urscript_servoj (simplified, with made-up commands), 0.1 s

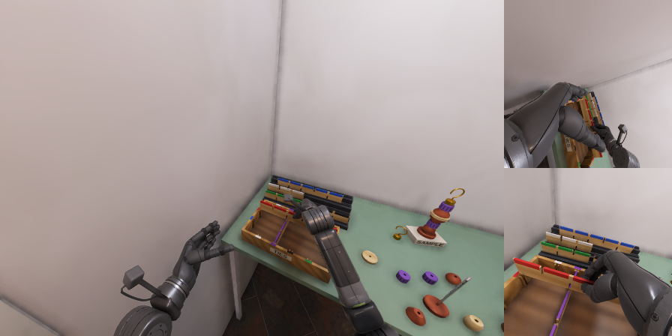R joints 11 20 5 114 -3 -78 59, 504 -368 963, 44 14 -88, 59 -79 17, 0, tips 14 38 123, 22 52 125, 4 52 124, -10 43 56, -21 38 54. L joints -4 0 -24 130 25 -43 86, 392 -48 1099, 24 -96 13, -94 -20 27, 96, tips 15 12 123, 21 -106 124, 4 -106 125, -13 -107 122, -28 -104 102. Torso joints 372. Base. Camera 77 -31 1489, 82 -28 -50, -32 -95 0
right: servoj([0.1901, 0.3406, 0.0854, 1.9915, -0.0473, -1.3556, 1.0251])
right: rq_move(255)
right: set_thumb([0.014, 0.038, 0.123])
right: set_index([0.022, 0.052, 0.125])
right: set_middle([0.004, 0.052, 0.124])
right: set_ring([-0.010, 0.043, 0.056])
right: set_little([-0.021, 0.038, 0.054])
left: servoj([-0.0653, 0.0005, -0.4127, 2.2669, 0.4350, -0.7486, 1.4928])
left: rq_move(0)
left: set_thumb([0.015, 0.012, 0.123])
left: set_index([0.021, -0.106, 0.124])
left: set_middle([0.004, -0.106, 0.125])
left: set_ring([-0.013, -0.107, 0.122])
left: set_little([-0.028, -0.104, 0.102])
set_torso([0.372])
set_base([0.000, 0.000, 0.0000])

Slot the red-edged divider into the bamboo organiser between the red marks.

right: servoj([0.1656, 0.3327, 0.0814, 1.9798, -0.0680, -1.3136, 1.0329])
right: set_thumb([0.018, 0.064, 0.111])
right: set_index([0.020, 0.039, 0.119])
right: set_middle([0.005, 0.041, 0.118])
right: set_ring([-0.011, 0.043, 0.056])
right: set_little([-0.020, 0.038, 0.054])
set_base([0.000, 0.000, 0.0003])
